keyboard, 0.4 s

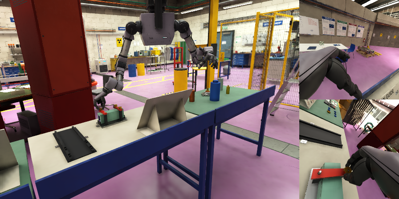R -407 442 1325, 1 100 -1, -100 1 -8, 17, tips 14 30 124, 22 63 125, 5 61 124, -12 43 56, -28 40 51. L 387 142 1269, -58 66 -48, -44 24 87, 96, tips 15 12 123, 26 -105 124, 5 -106 125, -16 -106 122, -40 -102 103. Base. Camera 569, -1 28 96, 100 4 0

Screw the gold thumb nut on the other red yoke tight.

R> w1 e41 x15 thumb 2 0 -1 index 0 0 -1
